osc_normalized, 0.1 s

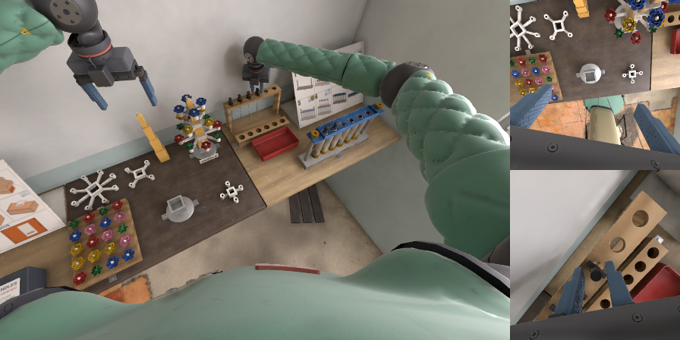R 953 -112 188, 20 -7 -98, -28 -96 1, 28. L 588 253 471, 0 0 -100, 0 -100 0, 110. Base. Camera 136 -5 841, 52 -6 -85, -12 -99 0

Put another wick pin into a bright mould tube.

[0.000, 0.000, 0.000, 0.000, 0.000, 0.000, 0.99, 0.000, 0.000, 0.000, 0.000, 0.000, 0.000, -1.00, 0.000, 0.000, 0.000]
